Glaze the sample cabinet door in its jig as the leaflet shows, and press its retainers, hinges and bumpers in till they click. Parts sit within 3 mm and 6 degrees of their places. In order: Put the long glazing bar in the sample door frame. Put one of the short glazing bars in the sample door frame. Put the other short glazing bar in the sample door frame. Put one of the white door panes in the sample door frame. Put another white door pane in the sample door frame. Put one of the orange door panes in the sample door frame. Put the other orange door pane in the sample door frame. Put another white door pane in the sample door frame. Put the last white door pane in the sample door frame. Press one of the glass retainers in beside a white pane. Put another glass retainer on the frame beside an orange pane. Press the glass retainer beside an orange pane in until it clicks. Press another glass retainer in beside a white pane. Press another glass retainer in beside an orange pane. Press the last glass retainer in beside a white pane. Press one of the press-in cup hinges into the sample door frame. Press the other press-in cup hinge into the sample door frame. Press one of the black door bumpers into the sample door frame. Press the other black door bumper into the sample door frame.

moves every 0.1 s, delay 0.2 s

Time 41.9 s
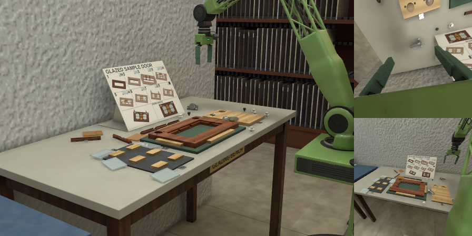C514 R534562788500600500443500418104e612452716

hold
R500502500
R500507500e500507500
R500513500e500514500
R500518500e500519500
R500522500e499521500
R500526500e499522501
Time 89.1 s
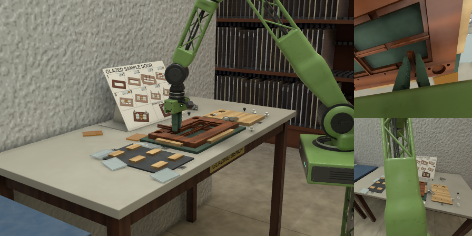C514 R499620660499600500442500418014e554455650

R498496502505498508500
R496496502505497511500
R496496502503497513500
R496495502502497514500
R496495501501497513500
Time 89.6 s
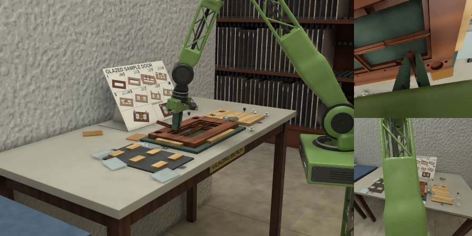C514 R498619660486599506445498416014e557453648

R497497499498498511500
R498498499495498510500
R499497500494498510500
R499498499491498510500
R498499499488498511500
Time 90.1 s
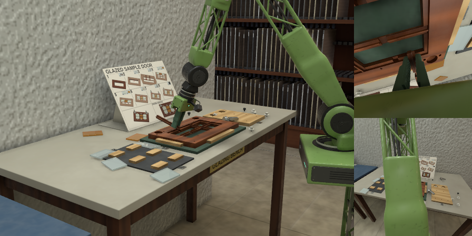C514 R496616661465594503451484414014e562450650

R499500498485498510500
R500500497483498508500
R500501497483498506500
R500500497482498504500
R500500497482497502500
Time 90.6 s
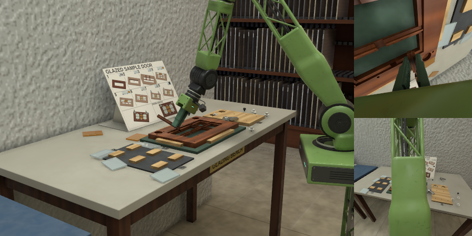C514 R496616659450584479459455421014e562452661

R501501497482497501500
R501501497482497501500
R502500497483496500500
R502500498485495499500
R502501498488496498500
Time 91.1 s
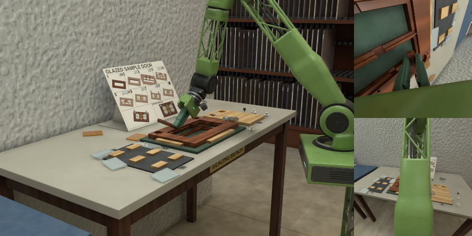C514 R497616657449570450464430438014e557459675

R501501498491497498500
R500500498494498499500
R500502500
R500503500
R500502500
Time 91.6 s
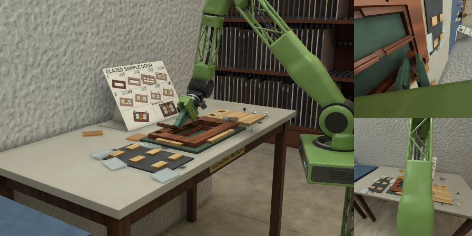C514 R497616656454562436465421449014e553465683

R500502500
R500501500
hold
hold
hold
hold
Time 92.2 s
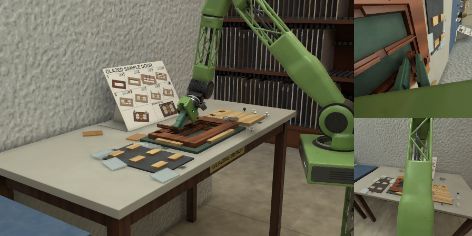C514 R497617656454562436465421449014e552466684

hold
hold
R500500500500500500510
R500500500500500500509
hold
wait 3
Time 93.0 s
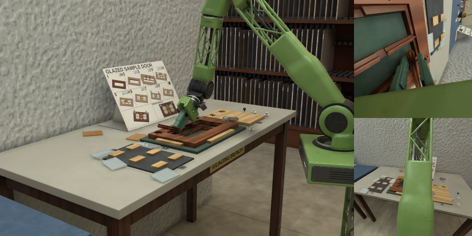C514 R497617656454562436465421449023e552466684

hold
hold
R501499502
R503498504
R504496506
R505495507
